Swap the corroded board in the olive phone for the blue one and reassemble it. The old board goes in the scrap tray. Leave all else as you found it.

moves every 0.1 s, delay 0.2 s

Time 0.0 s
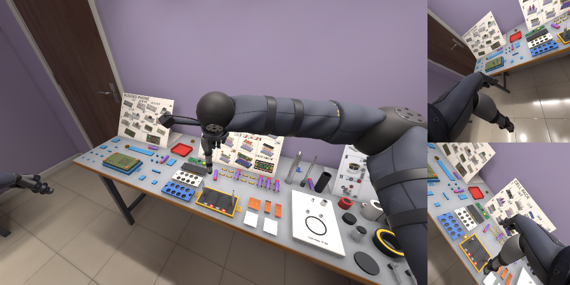C534 R496577343500600500501500600096t515488623i521606624m504606625r487607622l472604602e577535309 L391580299500600500499500400096t515512623i521394624m504394625r487393622l472396602e364581218 E500534

hold
Lm500502500
Li498500500m500519499r500511501l500502501
Li496500500m500544485r500542494l502524507
Li495500500m501554462r502563467l506554496
Lm502539457r503549448l507560468
Li498500500m502516471r502521458l505536455
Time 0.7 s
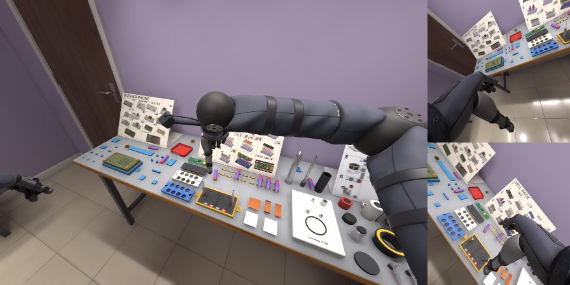C534 R496577343500600500501500600096t515488623i521606624m504606625r487607622l472604602e577535309 L391580299500600500499500400085t515512623i518395624m504430616r487425619l473413608e364581218 E500534

Lm501503488l501510466
Lm500501494l500499485
Lm500500495r500500498
Rm500498500 Lr500500498l500499497
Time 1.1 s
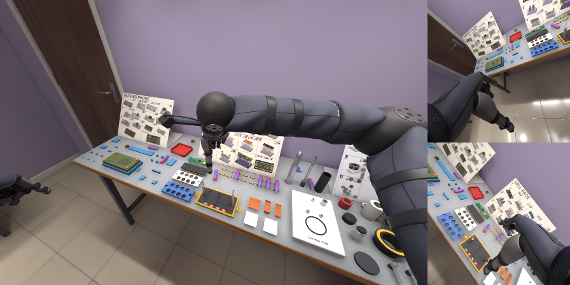C534 R496577343500600500501500600096t515488623i521606624m504606625r487607622l472604602e577535309 L391580299500600500499500400072t515512623i515395624m506456578r490461570l479462564e364581218 E500534

Ri498500500m500481499r500489501l500498501 Lm500500499r500500498
Ri496500500m500456485r500458494l502476507 Lr500500498
Ri495500500m502446462r502437467l506446496 Ll501500500
Rm502461457r503451448l507440468 Lr500499499
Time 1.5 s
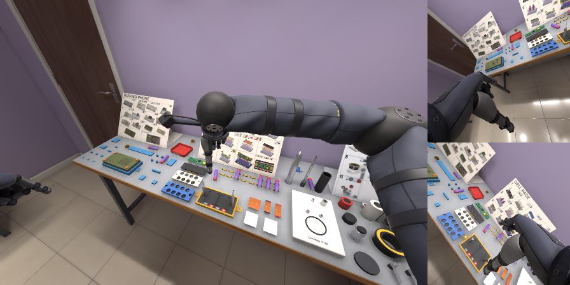C534 R496577343500600500501500600096t515488623i520606624m504592625r487598623l472602604e577535309 L391580299500600500499500400072t515512623i515394624m506456574r490461568l478461560e364581218 E500534

Ri498500500m502484471l505464455 Lr500499499
Rl501490466
Rm500499494l500501485
Rm500500495r500501495
